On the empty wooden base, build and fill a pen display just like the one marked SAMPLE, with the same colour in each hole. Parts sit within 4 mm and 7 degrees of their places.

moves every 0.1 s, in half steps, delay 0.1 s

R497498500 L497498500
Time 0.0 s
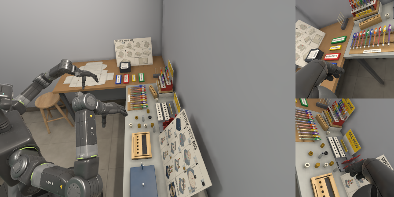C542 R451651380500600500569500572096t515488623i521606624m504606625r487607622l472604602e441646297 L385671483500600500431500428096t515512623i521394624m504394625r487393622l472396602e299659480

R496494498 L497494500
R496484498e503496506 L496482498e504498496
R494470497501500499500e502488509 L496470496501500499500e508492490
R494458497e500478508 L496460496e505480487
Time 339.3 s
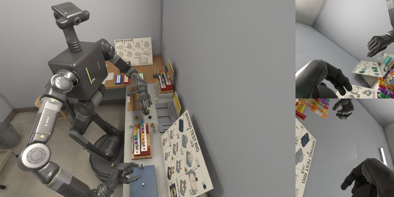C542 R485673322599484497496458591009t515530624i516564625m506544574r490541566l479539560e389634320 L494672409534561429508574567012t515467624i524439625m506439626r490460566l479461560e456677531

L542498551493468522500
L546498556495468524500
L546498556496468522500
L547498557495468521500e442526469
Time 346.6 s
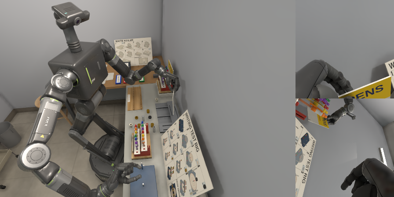C542 R485673322599484497496458591009t515530624i516564625m506544574r490541566l479539560e389634320 L536660446513579441404525513000t515461624i524447625m506448625r490458556l478458551e458680516

L436434436497508506500e539474481
L432442435498504504500e539472481
L428448433498502504500e546464485
L425450433500502503500e549458480
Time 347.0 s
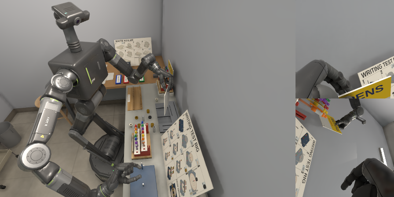C542 R485673322599484497496458591009t515530624i516564625m506544574r490541566l479539560e389634320 L523647432507578438404522517000t515461624i524447625m506448625r490458556l478458551e466675511

L424450434501502504500e554448473
L424452431e558438466
L426460427503498503500e560428459
L426474424506494503500e555422444
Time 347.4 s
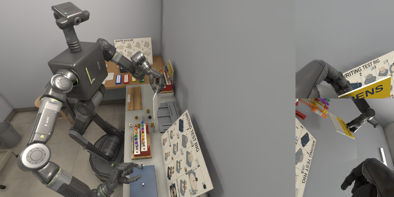C542 R485673322599484497496458591009t515530624i516564625m506544574r490541566l479539560e389634320 L507637417505579439404520518000t515461624i524447625m506448625r490458556l478458551e477664506

L436506423510484505500e543424434
L450542424514474503500e527432426
L468570432518470502500e513444426
L480582442520468501500e496466425
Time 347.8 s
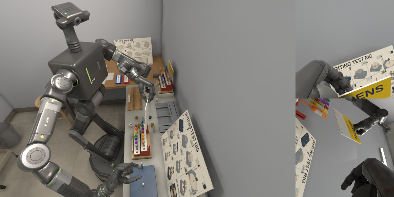C542 R485673322599484497496458591009t515530624i516564625m506544574r490541566l479539560e389634320 L495642400511584447402517506000t515461624i524447625m506448625r490458556l478458551e487649493

L489586456517472501500e492476437
L490582466511478501500e497472452
L496566484506486500500e505472476
L497548497e506480492
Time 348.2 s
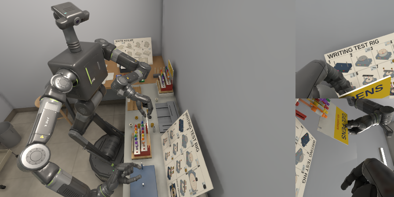C542 R485673322599484497496458591009t515530624i516564625m506544574r490541566l479539560e389634320 L494660391520589459402517489000t515461624i524447625m506448625r490458556l478458551e486642481

L498522504e503490500
L498506504
hold
hold
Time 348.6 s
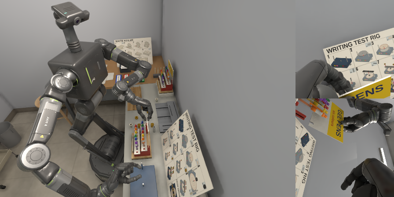C542 R485673322599484497496458591009t515530624i516564625m506544574r490541566l479539560e389634320 L494665391520589460402517488000t515461624i524447625m506448625r490458556l478458551e487640481

L499496501
Lt502489496r500499499
hold
L497494503
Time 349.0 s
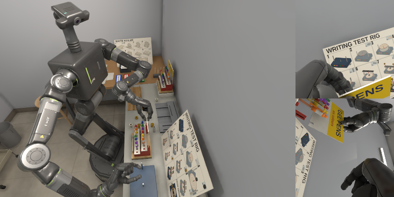C542 R485673322599484497496458591009t515530624i516564625m506544574r490541566l479539560e389634320 L494665391520589460402516488000t515461624i524447625m506448625r490457556l478458551e487640481

hold
hold
L500498503
hold
